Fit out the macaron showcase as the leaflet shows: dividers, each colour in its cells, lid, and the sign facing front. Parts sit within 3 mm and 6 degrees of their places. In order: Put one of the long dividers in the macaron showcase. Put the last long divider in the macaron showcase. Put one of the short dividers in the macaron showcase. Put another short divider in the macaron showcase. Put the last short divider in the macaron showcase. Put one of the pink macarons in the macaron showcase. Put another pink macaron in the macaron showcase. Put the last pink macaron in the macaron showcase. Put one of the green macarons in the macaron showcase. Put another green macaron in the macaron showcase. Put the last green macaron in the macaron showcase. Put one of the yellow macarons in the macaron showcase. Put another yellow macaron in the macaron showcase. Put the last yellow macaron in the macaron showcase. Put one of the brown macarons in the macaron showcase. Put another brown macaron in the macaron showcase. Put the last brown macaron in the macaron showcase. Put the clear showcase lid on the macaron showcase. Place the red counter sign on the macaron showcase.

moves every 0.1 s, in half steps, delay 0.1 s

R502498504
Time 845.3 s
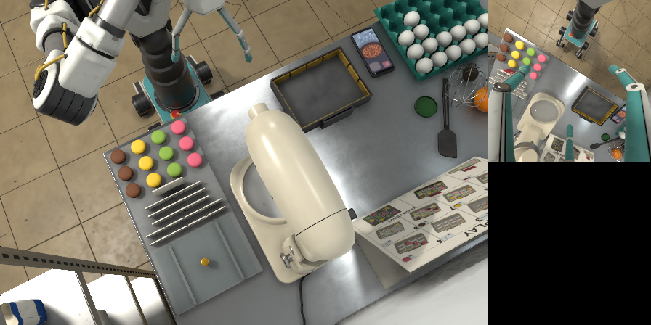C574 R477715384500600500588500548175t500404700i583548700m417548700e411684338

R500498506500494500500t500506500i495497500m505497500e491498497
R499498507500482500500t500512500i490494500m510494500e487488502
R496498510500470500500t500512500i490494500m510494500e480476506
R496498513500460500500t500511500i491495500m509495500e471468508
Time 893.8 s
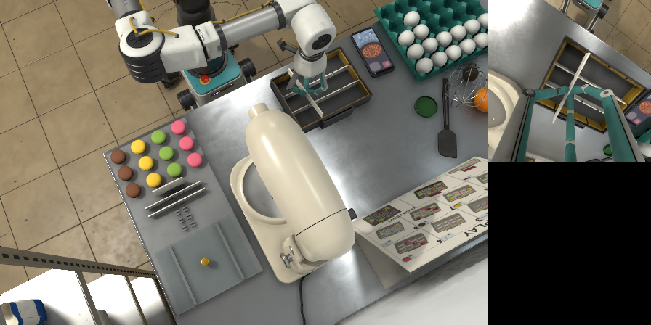C574 R537777380504600498589497545000t500493698i505503698m497504698e443704370

hold
R501500501500504500500
R500504500501512501500
R500508500501514501500
R500510503
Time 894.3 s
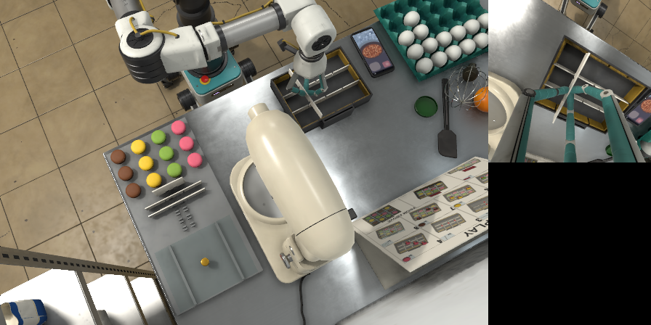C574 R537777380504600498591497542000t500493699i505503698m497504698e443704370

R499508507
R497506509499502501500
R497504509501500501500
R500506506503500503500
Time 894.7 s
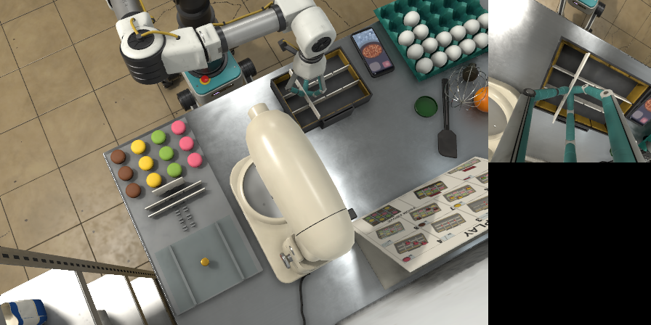C574 R537779381503600498592498539000t500493699i505503698m497504698e443705370

R500508503506500503500
R503508500506500503500
R503506500
R506504503501500501500
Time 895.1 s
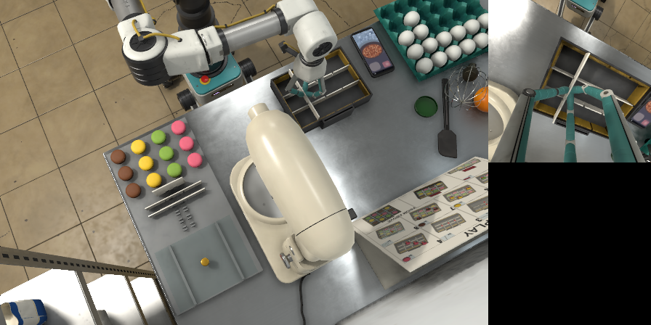C574 R537781381502600501592498539000t500493699i505503698m497504698e444707370

hold
R507502504
R509502505
hold
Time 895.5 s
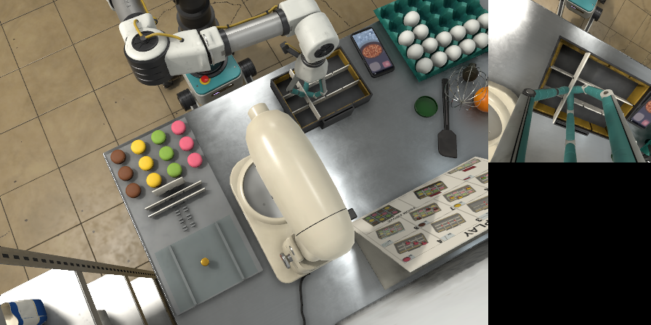C574 R537781381501600502592498539000t500493698i505503698m497504698e445707370

R506500505
R502498507
R499500504
R496500502
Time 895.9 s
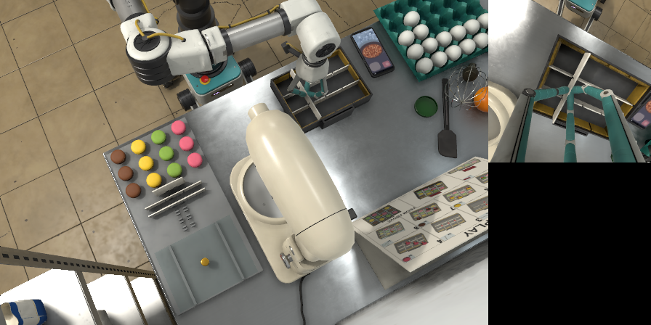C574 R538781381501600501592498539000t500493698i505503698m497504698e446707371

R496502499
R497504497
R499506499
R500508503
